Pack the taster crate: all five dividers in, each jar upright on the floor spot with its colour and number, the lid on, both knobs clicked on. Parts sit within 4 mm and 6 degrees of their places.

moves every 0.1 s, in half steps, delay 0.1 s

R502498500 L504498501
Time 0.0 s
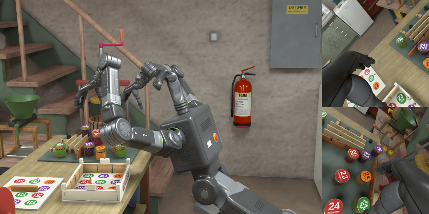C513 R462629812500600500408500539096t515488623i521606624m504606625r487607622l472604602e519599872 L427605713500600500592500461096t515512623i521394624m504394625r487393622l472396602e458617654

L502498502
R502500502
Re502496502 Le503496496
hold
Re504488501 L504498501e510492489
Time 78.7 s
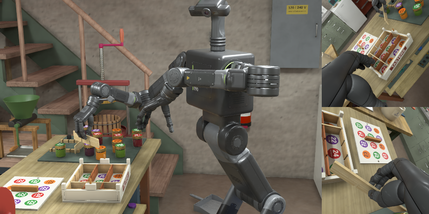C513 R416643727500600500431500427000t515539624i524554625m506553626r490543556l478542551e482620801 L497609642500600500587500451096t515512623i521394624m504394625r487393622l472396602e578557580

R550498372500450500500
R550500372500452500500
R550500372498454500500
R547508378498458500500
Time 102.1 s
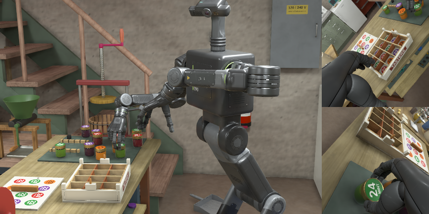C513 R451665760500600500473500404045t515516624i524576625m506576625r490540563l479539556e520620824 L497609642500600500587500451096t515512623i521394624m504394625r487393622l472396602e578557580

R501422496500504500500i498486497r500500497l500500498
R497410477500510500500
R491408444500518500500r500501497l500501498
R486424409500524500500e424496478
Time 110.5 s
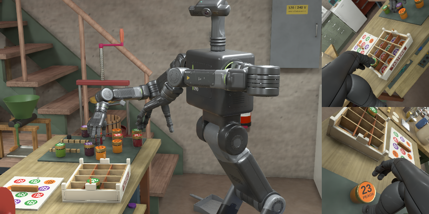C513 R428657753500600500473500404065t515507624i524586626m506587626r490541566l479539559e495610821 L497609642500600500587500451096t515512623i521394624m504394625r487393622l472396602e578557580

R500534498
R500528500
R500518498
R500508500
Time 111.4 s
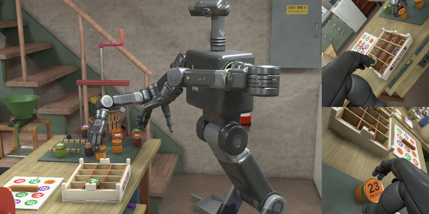C513 R428665753500600500473500404065t515507624i524586626m506586626r490541566l479539559e496614819 L497609642500600500587500451096t515512623i521394624m504394625r487393622l472396602e578557580

Rt500505500m500495500
Rt500504500i500495500m500495500
Rt500504500i500495500m500495500
Rt500504500i500495500m500495500
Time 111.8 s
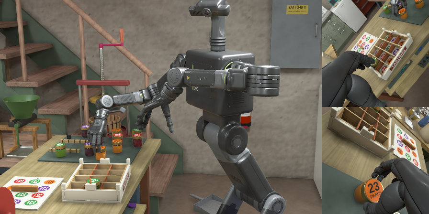C513 R428665753500600500473500404053t515512624i524580626m506580626r490541566l479539559e496614819 L497609642500600500587500451096t515512623i521394624m504394625r487393622l472396602e578557580

Rt500499500i500495500m500495500
Ri500495500m500494500
Rt500504499i499498499m500498499
Rt501516498i499495499m500495498r500500498l500500499
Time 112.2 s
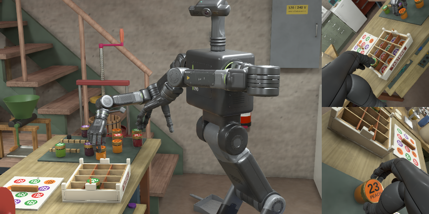C513 R428665753500600500473500404048t515511624i524575626m506575626r490541566l479539559e496614819 L497609642500600500587500451096t515512623i521394624m504394625r487393622l472396602e578557580

Rt502527495i499492498m500492497r500500497l500500497
Rt502528495i499489498m500489497
R502488498t502527494i499487497m500487496r500500497
R502472498r500500497l501501498
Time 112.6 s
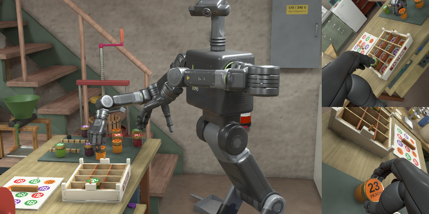C513 R428665753500600500473500404045t515516624i524575625m506576625r490541563l479539557e496614819 L497609642500600500587500451096t515512623i521394624m504394625r487393622l472396602e578557580

R499448496l501501498
R498426488i498487498r500500497l501501498
R498416463m499486496l500500498
R495420430
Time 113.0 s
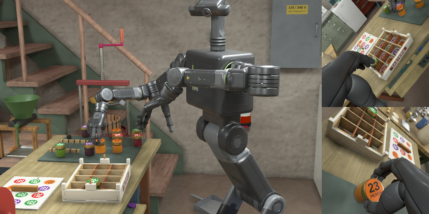C513 R428654751500600500473500404045t515516624i524575625m506576625r490541560l479540554e494610821 L497609642500600500587500451096t515512623i521394624m504394625r487393622l472396602e578557580

R491436399r500501497l500500498
R486456380
R486476370
R486490368i499486497r499501498l500501499
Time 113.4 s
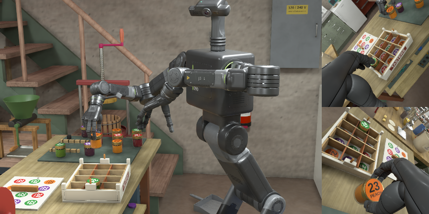C513 R426643730500600500473500404045t515516624i523576625m506575625r490541557l479540552e483612810 L497609642500600500587500451096t515512623i521394624m504394625r487393622l472396602e578557580

R488494369
R490496371
R490496373500502502500
R488498371
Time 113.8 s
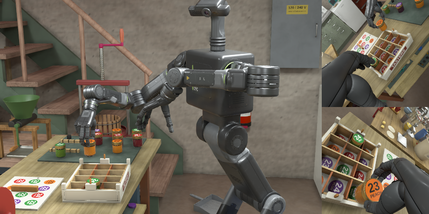C513 R423643703501600500473501404045t515516624i524575625m506575625r490542556l478541551e472617788 L496609642500600500587500451096t515512623i521394624m504394625r487393622l472396602e578557580

R488496371
R488498371
R489498375
R490500383
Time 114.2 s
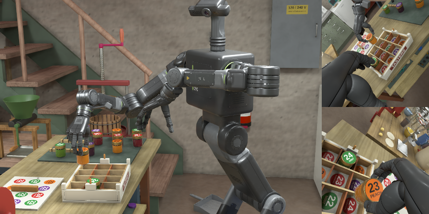C513 R420643676500600501472501404045t515516624i524575625m506575625r490542556l478541551e466617764 L496609641500600500587500451096t515512623i521394624m504394625r487393622l472396602e578557580

R490504397
R491510416t501526494m500487496r500501500
R493516440498502502500
R497522465
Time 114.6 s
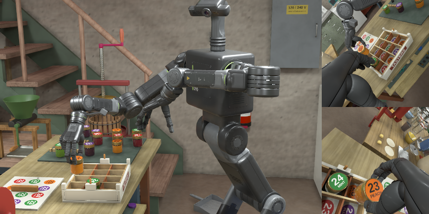C513 R418644656500600501472501404045t515516624i524575625m506575625r490542556l478541551e465611744 L497609641500600500587500451096t515512623i521394624m504394625r487393622l472396602e578557580

R498520488
R500512498
R500502502
hold
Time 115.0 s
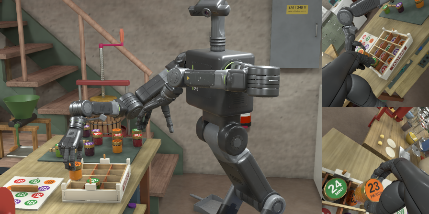C513 R418648652500600500471500404045t515516624i524575625m506575625r490543556l478541551e466611739 L497609641500600500587500451096t515512623i521394624m504394625r487393622l472396602e578557580

hold
hold
hold
R501496506
hold
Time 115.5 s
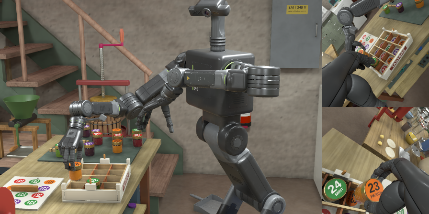C513 R417648652500600500471500404045t515516624i524575625m506575625r490543556l478541551e466611739 L497609641500600500587500451096t515512623i521394624m504394625r487393622l472396602e578557580

R501496506
hold
hold
hold
R502512500
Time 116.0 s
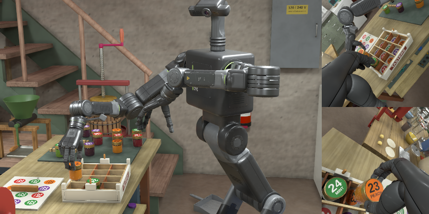C513 R418648653500600500471500404045t515516624i524575625m506575625r490543556l478541551e466611740 L497609641500600500587500451096t515512623i521394624m504394625r487393622l472396602e578557580

R500528500
R502548502
R500558502
R502560502
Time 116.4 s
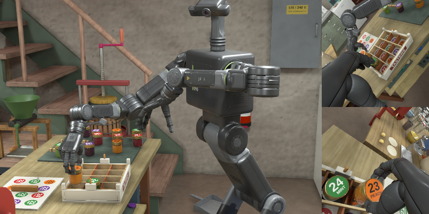C513 R417653652500600500471500404045t515516624i524575625m506575625r490543556l478541551e467613739 L497609641500600500587500451096t515512623i521394624m504394625r487393622l472396602e578557580

R502548502
R502530502
R502518502500500500500
R502506502
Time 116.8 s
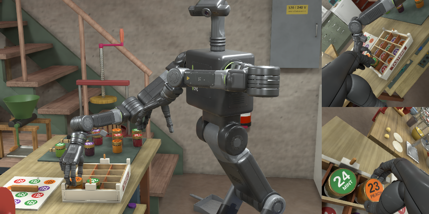C513 R417664652500600500471500404045t515516624i524575625m506575625r490543556l478541551e470615738 L497609641500600500587500451096t515512623i521394624m504394625r487393622l472396602e578557580

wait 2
Rt501514498i499493499m500493498
Rt501500500i500499500m500499500
R501498504t500499500i500501500m500501500
R501494504t500499500i500502500m500502500
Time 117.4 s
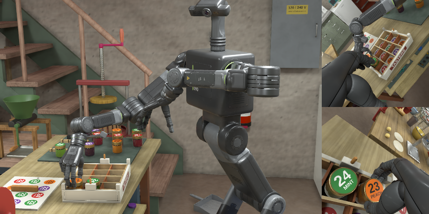C513 R417665652500600500471500404047t514514624i524576625m506576625r490543556l478541551e470615737 L497609641500600500587500451096t515512623i521394624m504394625r487393622l472396602e578557580

R502480502t500499500i500502500m500502500
R502458502t500498500i500503500m500503500
R502428502t500492500i500508500m500508500r500499502l500499502
R501408508500502500500i500509500m500508500r500498506l500498505
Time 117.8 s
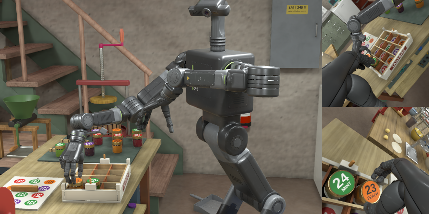C513 R418660652500600500471500404052t514512624i524579625m506579625r490543556l478541551e469615738 L497609641500600500587500451096t515512623i521394624m504394625r487393622l472396602e578557580

R501390531500504500500t501495500r500499505
R505388557500508500500t501499500r500499503
R508402592500510500500t501501500r500500502l501500502
R510426615500510498500r500500502
